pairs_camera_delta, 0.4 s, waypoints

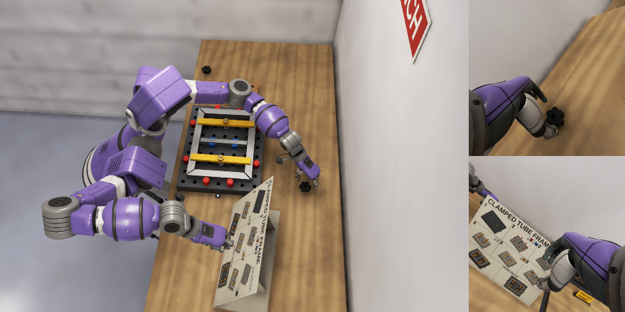R -59 269 1278, 2 57 82, 100 7 -7, 40, tips 15 19 124, 24 75 126, 7 75 126, -10 41 66. L 295 110 1707, 2 56 83, -82 -46 34, 37, tips 15 -12 125, 15 -85 126, 6 -44 74, -10 -40 66. Base. Camera 1529, -2 -57 -82

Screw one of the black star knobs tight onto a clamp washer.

R: position x=+0 y=+0 z=+0 grip=-1 thumb thumb_x=+0 thumb_y=+0 thumb_z=+0 middle middle_x=+0 middle_y=+0 middle_z=+0 ring ring_x=+0 ring_y=+0 ring_z=+0 | L: position x=+1 y=+13 z=+21 rotation rx=-0.4 ry=+1.0 rz=+0.8 grip=-8 thumb thumb_x=+0 thumb_y=-6 thumb_z=+0 index index_x=+0 index_y=+8 index_z=+0 middle middle_x=+0 middle_y=+0 middle_z=+0 ring ring_x=+0 ring_y=+0 ring_z=+0 | base forward=+0 left=+0 turn_left=+0.0
